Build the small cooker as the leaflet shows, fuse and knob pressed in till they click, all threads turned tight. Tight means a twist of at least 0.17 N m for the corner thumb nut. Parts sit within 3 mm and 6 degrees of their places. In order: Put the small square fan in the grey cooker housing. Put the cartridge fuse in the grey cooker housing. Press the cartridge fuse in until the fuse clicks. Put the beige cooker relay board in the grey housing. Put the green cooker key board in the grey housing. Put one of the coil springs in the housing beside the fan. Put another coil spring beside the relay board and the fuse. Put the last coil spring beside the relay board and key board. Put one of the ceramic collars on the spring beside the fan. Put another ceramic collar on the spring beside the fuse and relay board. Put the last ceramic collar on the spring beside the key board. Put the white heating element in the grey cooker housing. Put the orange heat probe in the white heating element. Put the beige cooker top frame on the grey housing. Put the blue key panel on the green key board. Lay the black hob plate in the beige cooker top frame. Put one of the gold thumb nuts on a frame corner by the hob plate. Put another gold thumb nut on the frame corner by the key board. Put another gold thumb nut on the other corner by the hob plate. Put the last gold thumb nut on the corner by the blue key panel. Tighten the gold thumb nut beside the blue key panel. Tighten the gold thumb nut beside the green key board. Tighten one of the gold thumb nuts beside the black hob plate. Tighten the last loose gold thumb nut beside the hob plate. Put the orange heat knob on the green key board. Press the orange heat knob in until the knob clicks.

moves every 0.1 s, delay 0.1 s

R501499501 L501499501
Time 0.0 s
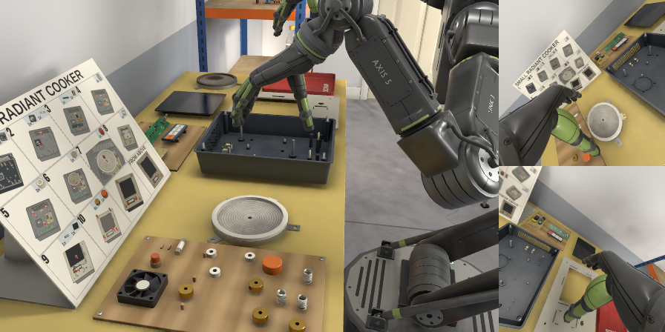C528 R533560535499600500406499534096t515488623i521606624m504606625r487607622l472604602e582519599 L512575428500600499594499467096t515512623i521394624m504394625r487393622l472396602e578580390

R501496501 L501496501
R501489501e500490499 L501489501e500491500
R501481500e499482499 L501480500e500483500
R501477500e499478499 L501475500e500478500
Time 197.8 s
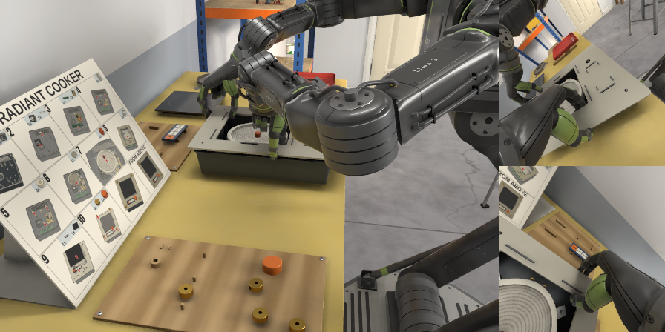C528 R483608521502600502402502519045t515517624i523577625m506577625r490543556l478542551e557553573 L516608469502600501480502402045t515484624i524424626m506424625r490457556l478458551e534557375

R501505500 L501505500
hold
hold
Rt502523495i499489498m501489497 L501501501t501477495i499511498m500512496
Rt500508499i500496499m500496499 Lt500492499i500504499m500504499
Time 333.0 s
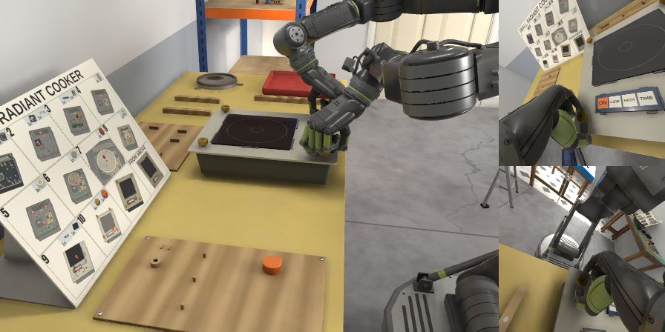C528 R551610515500600500591500459009t517530607i518564608m506544574r490540566l479539559e590545555 L541610463500600500596500528013t517475606i518438609m507457574r490460566l479460559e565548395

Rt500504498i501492497m500500497r500500497l501500497 Lt501492498i501505497m500500497l501500497
Rt500505498m500500497 Lt501496499i501504498m500500497r500500497
R501499501500504500500t500505498i501493497m500500497r500500497 L501499500500504500500i500505498m500500497r500500497l501499498
R500499501500511500500m500500497r500500497l500500498 L501499500500512500500m500500497r500500497l500500498
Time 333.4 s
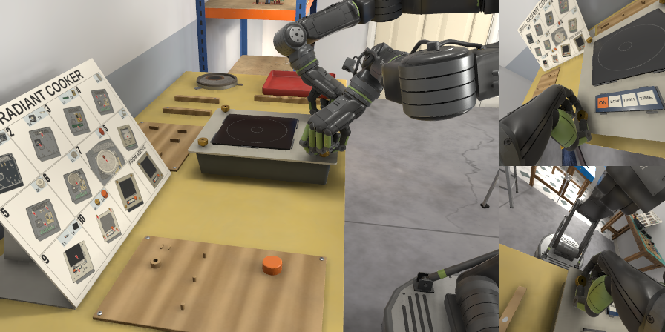C528 R551610515500600500591500459008t517530606i518562608m506544571r490540563l479539557e590545555 L541610463500600500596500528008t517470606i518438608m507457571r490460563l479460557e565548395

R500499501501521500500t501505498m500500497l500500498 L501499500499521500500m500500497r500500497l500500498
R500500501501530501500m500500497r500500497l500500498 L501499501499530500500t499498499m500500497r500500497l500500498e506488477
R500500501500534501500m500500497r500500497l501501498e515500527 L501499501500535500500
R501499501499536500500 L501499500500537499500m500500497r500499498l500499498
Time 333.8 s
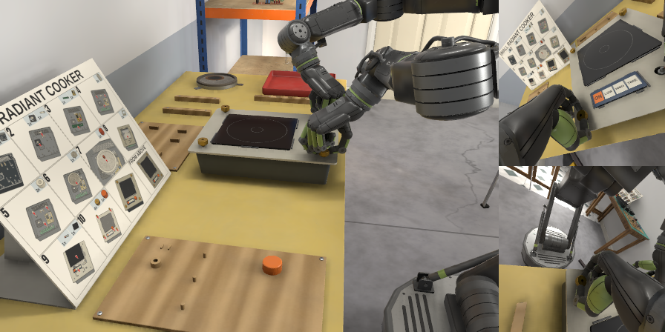C528 R551611515499600501572502430007t517530606i518562608m506544567r490540560l479540555e593546561 L541610463500600499600500492007t518470606i518438608m507457567r490460559l479460554e566545388

R501499501499537500500m500500497r500501497l500501498 L501499500500537499500
R501500501499537500500e521498528 L501499500500536500500t499498499i501507497m500499498r500499498l500499498
R501500501500537500500 L501499500500536500500m500499498
R501499502500537500500m500501498r499501499l500501499 L501500500500536499500t499497498i502508496r499499499
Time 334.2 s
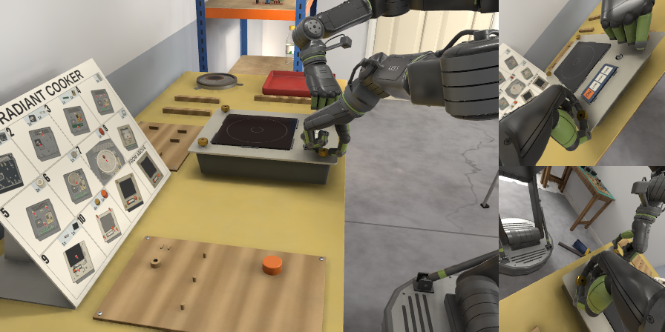C528 R551611515500600501525501403007t517530606i518562608m506544564r490541557l479541552e601545574 L541610463500600498581499442008t518469606i518438608m507456565r490459557l478459552e571541377

R501499502499535501500 L501499500500535499500m500499498r499499499l500499499e501483496
R501499501499531501500 L501499500500531500500m500499499
R501500501500529500500r500502499l500500499e508494508 L501499500500528500500i501508496r500498499e497482507
R502500501501528500500e509486509 L500499500500527500500
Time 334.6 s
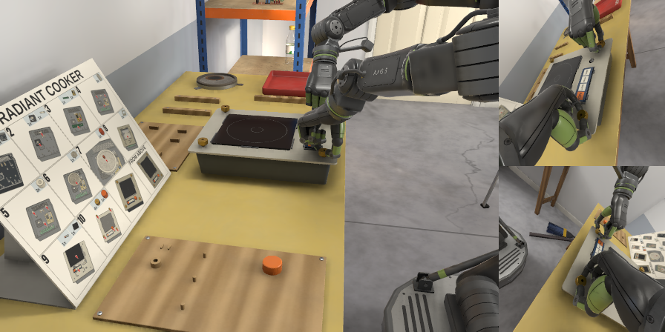C528 R550611516500600501476501403008t517531606i518562608m506545563r490542556l478542551e610542583 L541610464499600498544499410008t518469606i518437608m507455563r490458556l478458551e572534374

R502500501500527501500 L500499500500527500500e498513503
R502500501500527501500 L500499500500527500500e499526501
R502500501500527500500 L501499499499528499500
R503500500500527499500e504501504 L501499500499529500500
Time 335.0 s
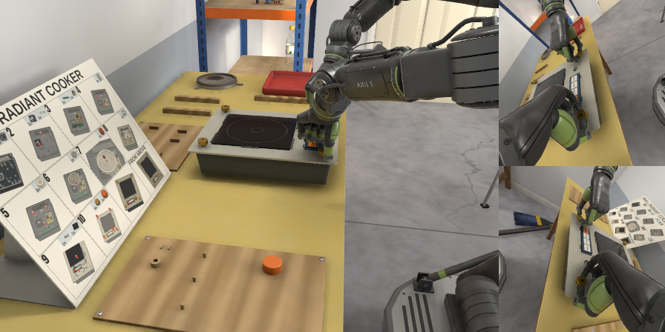C528 R551611516499600501440500420008t517531606i518562608m506545563r490543556l478542551e613536586 L541610464499600499505499400008t518469606i518438608m507455563r490457556l478458551e571537376

R503500500500530499500 L501499500500531500500
R503501500500534499500e504522502 L501499500500534500500e497509510
R503501500500537500500 L501499500499536499500
R503500500500537500500 L501499500498537499500
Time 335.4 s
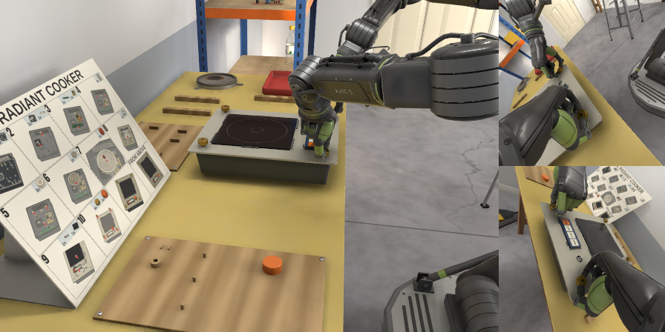C528 R551611516500600500410500456008t517531606i518562608m506545563r490543556l478542551e615539587 L541610464499600499459499409008t518469606i518437608m507455563r490457556l478458551e569543382

R502500500500537500500 L501499499499537500500
R502500500501537500500 L501499499500537500500e490502535
R502500500501537500500 L501499498499537500500t498498499
R502500499501537499500 L501499498499537500500
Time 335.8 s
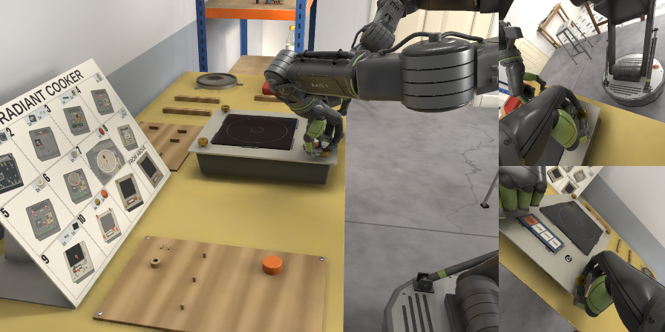C528 R551610517499600500400499508008t517531606i518562608m506545563r490543556l478542551e611546583 L541610464500600498418499443008t518469606i518437608m507455563r490457556l478458551e564545396

R502500499500538499500e477511474 L501499498499537500500e494496536
R502501499500537499500e477505473 L500499498499536499500
R501500499501527500500 L500499498499527500500
R501500500501513499500
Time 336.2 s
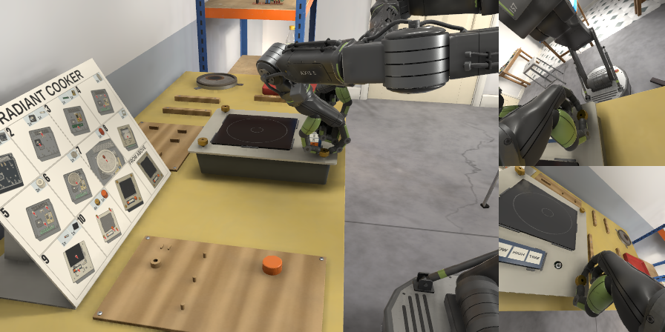C528 R552610517499600500418499558008t517531606i518562608m506545563r490543556l478542551e602550573 L542610464500600498400500493008t517468606i518437608m507455563r490457556l478458551e562544410

R500500500501504499500
L500499498500500500500
hold
Ri501493498 Lt500499500
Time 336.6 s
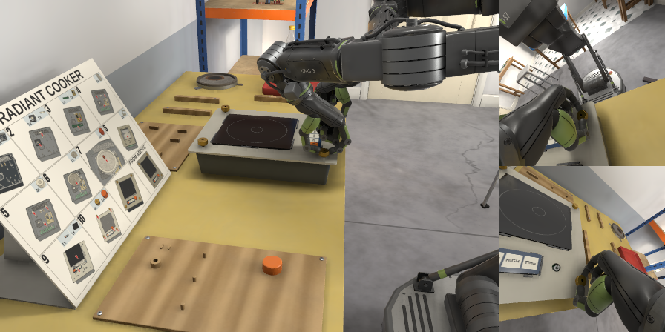C528 R552610517499600501422499563008t517531606i518562608m506545563r490543556l478542551e600550570 L542610464500600498400500499008t516469606i518437609m507455563r490457556l478458551e561544413

Rt500502499i500497499 Li501504498
Rt500499500i500501500 Lt500501500i500499500
R500500500500495499500t500497500i500503500 L499499498500494501500t500502500i500497500
R500498500500487499500t500495501i500505500 L500497499500486501500t500504500i500495500
R500496500500473500500t500491500i499509500m500499503r500498502l500499502e514488520 L501496500500473501500t500509501i499491499m500501503r500502502l500501502e502498477
R500495500500457500500t500492500m500499507r500499504l500499503e524483530 L501495500501458501500t500507501i499493499m500502507r500501504e504497462
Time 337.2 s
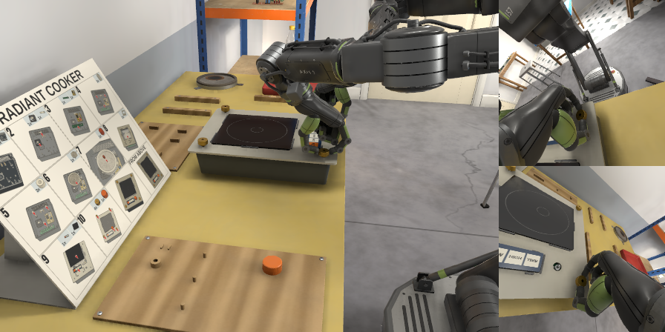C528 R552610517500600501417499556012t517528607i518565608m506545563r490543556l478542551e601549572 L541610464499600498401499489011t516471606i518434609m507455563r490457556l478458551e562544411

R501495500500448500500t500497499i499504499m500499509r500498507l501498506e530483533 L500495499501448501500t500504500i499496499m500502507r500502507l501502505e508497452
R501495499499446500500l500500504e529483528 L501495499502445501500m500501507l501503504e511496450
R500496499499450500500m500500505r500500504l500500502e520480518 L501496500502450501500i500501500m500500505r500500504l501502505
R499497500499458500500t500501500r500500502l500500502e510479509 L501498499502458501500r500500502l500501504
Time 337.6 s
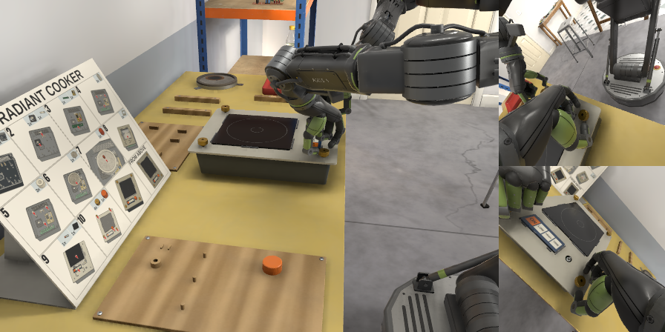C528 R551609516500600501401500489021t517521606i517571607m506543571r490541562l478540556e612542584 L541609464499600497431497428020t516477607i517428608m507457570r490459562l478460555e565542392

R499498500499464500500r500500502 L500499500502464500500m500499502r500500502l500500502
R499498500499467500500 L501499499501467500500l500500502
R499497500500469501500r500500502l501500501 L501498499500469501500r500501501
R499498499500471501500r500499501l501500501 L501499499500471501500r500501501
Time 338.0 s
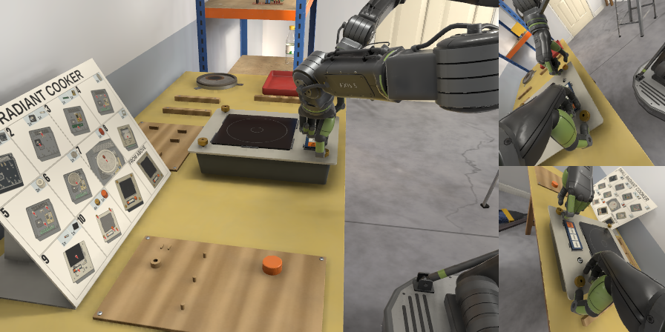C528 R551609516501600501422501437020t517522606i517571607m506543574r490541565l478540558e615534587 L541608464500600498481498402020t516477606i517428608m507456574r490459565l478461559e570539379

R500499499500471500500r500499501e496514497 L501499500501471500500r500501501e503472496
R501499499500472500500l500500501 L501499500501472500500
R502499499500472500500l500499501 L502498500501473500500e502486498
R501499498500472500500 L503499500500474500500e503506493
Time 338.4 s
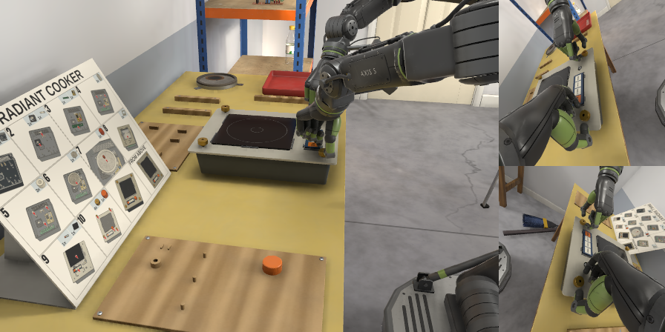C528 R551609516500600501455501411020t517522606i517571607m506543574r490540566l479540559e613538585 L540608463500600498523498403020t516477606i517428608m507456574r490460566l478461560e571529377

R501499498499473500500 L502500499500473500500e503517492
R501499498500469500500 L501500499500469500500
R501499499501463501500 L501499500500462501500
R502499498500457501500 L501499500500457501500
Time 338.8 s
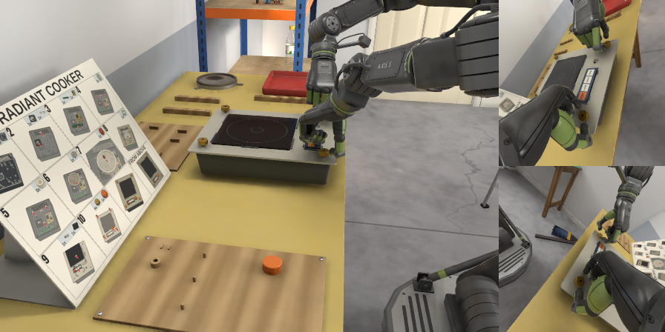C528 R551608516500600501496501400020t517522606i517571607m506543574r490540566l479539560e608543581 L541609463501600498561498420020t516477606i517428608m507456574r490460566l478461560e572534374

R502502499500452500500 L501501500501452501500e490526521
R502504499501448500500 L501503500500447501500
R502504499501446500500e470500454 L501504500500445501500e483520544
R502504499501449500500e475497456 L501504501500449501500e485515546
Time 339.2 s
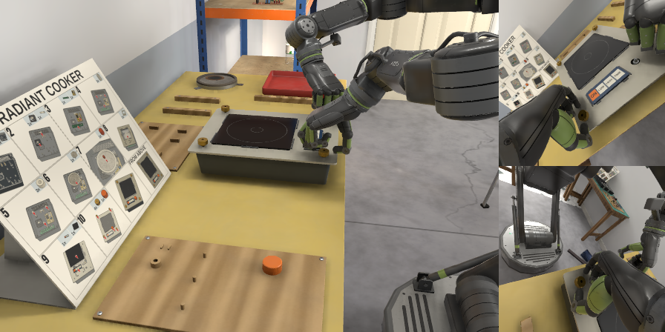C528 R551609515499600500561501421020t517522606i517571607m506543574r490540566l479539560e596547567 L541609463501600499598499479020t516477606i517428608m507456574r490460566l478461560e568543383

R502501500501468500500 L502502501499468501500
R502500500501488500500 L503500500499488500500
hold
R501499500
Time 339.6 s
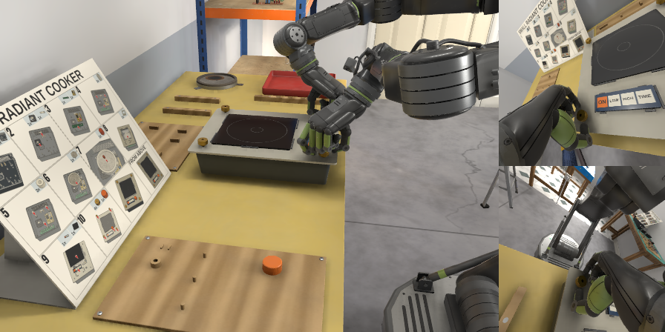C528 R551611515500600500591500459020t517522606i517571607m506543574r490540566l479539560e590546555 L542610463500600500596500527020t516477606i517428608m507456574r490460566l478461560e565548395

Rt500505500i500496500 Lt501495500i501505500
hold
Ri500496500 Li501505500
Ri501496500 Li500505500
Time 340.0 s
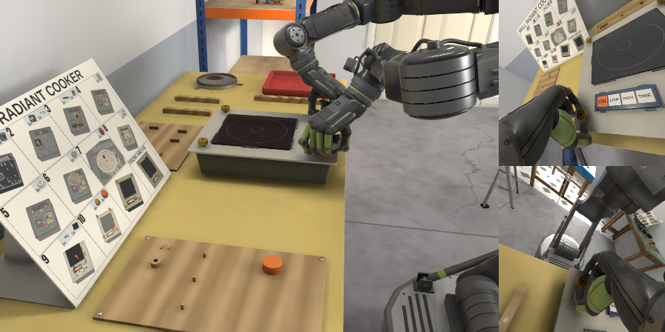C528 R551611515500600501591501459015t517526606i517569607m506543574r490540566l479539560e590546555 L542610463500600499596500527015t517474606i517432608m507456574r490460566l478461560e565548395

Ri500496500 Li500505500
Rt501501500i501496500 Lt500499500i500502500
Rt501503500i501496500 Lt500497500i500499500
Rt500504500i500496500 Lt500496500
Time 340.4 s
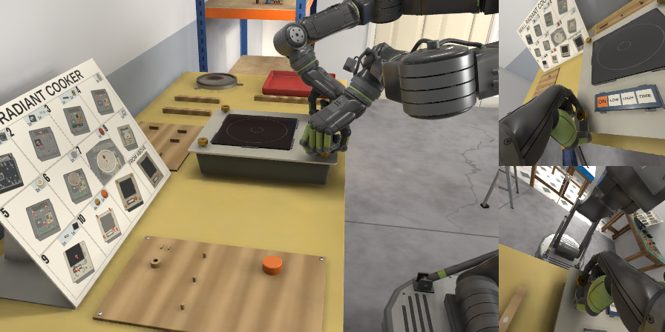C528 R551611515500600501591501459011t517528606i518564607m506543574r490540566l479539560e590546555 L542610463500600499596500527011t517472606i517436608m507456574r490460566l478461560e565547395

Rt500504500i499500500 Lt500496500
Rt500500499i500499499 Lt501500500i500501500
Rt501503498i501496498m500500498r500501498l500501498 Lt501500499i501504499l501500499
Rm500500497r500500497l501500497 L500499500t501497498i501506497m500500497r500500497l501500497
R501499500500501500500m500500497l501501497 L500499500500501500500t500495497i501507497
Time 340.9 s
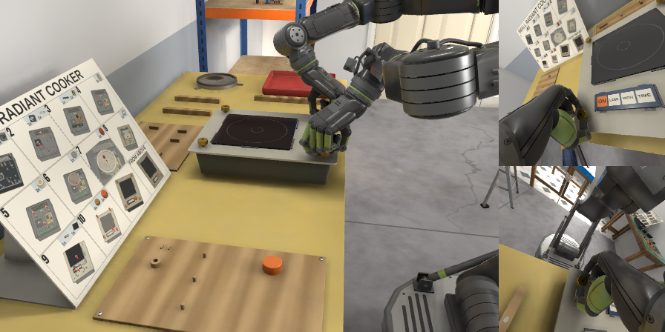C528 R551611515500600501591501459009t517529606i518563607m506543573r490540566l478539559e590546555 L542610463500600499596500527009t518470607i518435608m507456574r490460566l479461560e565548395

R501499501500507500500t500504499i500495499m500500497r500500497l501501497 L501499500500507500500m500500497r500500497
R501499501500516501500m500500497r500500497 L501499500500516500500t500494498m500500497r500500497l501500497
R501499501500526501500m500500497l500500498 L500498500500526500500m500500497
R500499501500533500500i501495498m500500497r500500497l500500498e514501525 L500498501500533500500i501506498m500500497r500500497
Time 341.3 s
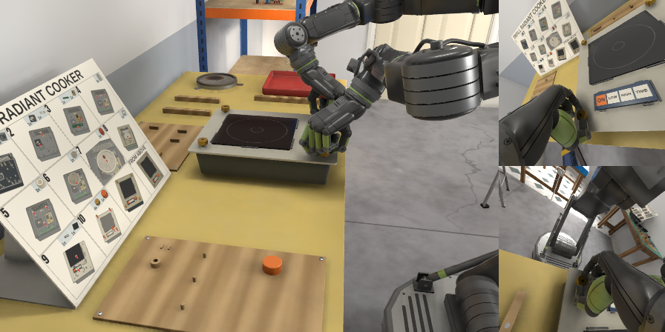C528 R551611515499600501586501449007t517530606i518562608m506543569r490540562l479540555e591546558 L541611463500600499599500516008t518469606i518437607m507456570r490460562l479461557e565547392

R500499501499535500500t501505497i501494497m500500497l500500498 L500499501500535500500m500500497r500500497l500500498e510489471
R500499501499536500500m500500497r500501497l500501498 L500499500500536500500
R500499501499537500500m500500497l500501498 L500499500500537500500m500500497r500499498l500499498
R501499502500537500500m500501498r500501498e522497528 L500499500500537499500e510487481
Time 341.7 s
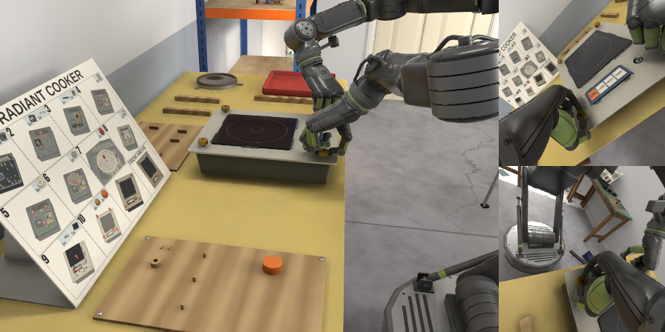C528 R551611515500600501551501414007t517531606i518562608m506543566r490540559l479540553e598547569 L541610463500600499594500466007t518469606i518437608m507456567r490460559l479461554e569543380

R501499502500537501500m500501498 L501499500500536499500m500500497r500499498
R501499502500536501500 L501499500500535500500m500499498r499499499l500499499
R501499501499533500500m500501499r499501499l500501499e512498513 L501499501500533500500e500481500
R501499501499530500500e514489514 L500499500500530500500
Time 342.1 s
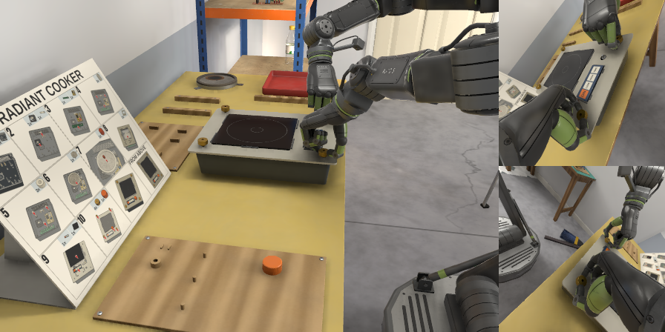C528 R551611516500600501498501400007t518531606i518563608m506544563r490541557l478541552e608545580 L541610463500600498563499422007t518468606i518437608m507456563r490459557l479460552e572537374

R501500502500528501500 L500499500500528500500r500499499l500499499
R501500502501528500500 L500499500500528500500
R501500501501528500500 L500499501500528500500e499520502
R502500501500529500500 L501499501499529500500t499494498i501507497r500498499
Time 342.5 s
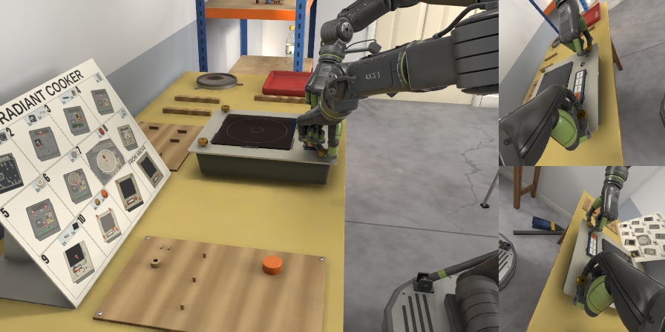C528 R551611516500600501457501410008t518531606i518563608m506545562r490542556l478542551e613540585 L541611464500600498525498403007t518468606i518437608m507455563r490458556l478459551e571533376

R502500501500530500500e505495504 L501499500499530500500e498514505
R503500501500531499500 L501499501500532499500
R503500501500533499500 L501499501500534499500
R502500501500535500500 L502499500500535500500
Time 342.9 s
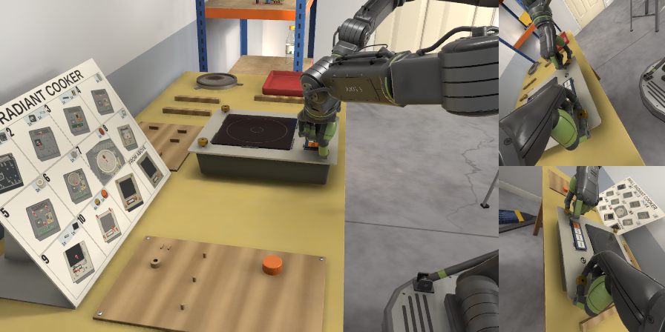C528 R551611516500600501422500437008t518531606i518563608m506545562r490542556l478542551e615537587 L541610464500600498481498402007t518468606i518437608m507455563r490457556l478458551e570541379

R502500501500536500500 L502499500499536500500
R502500501500537500500 L501499500499537500500
R502500500501537500500e484513486 L501499500499537500500
R502500500501537500500 L501499499499536500500e490500536
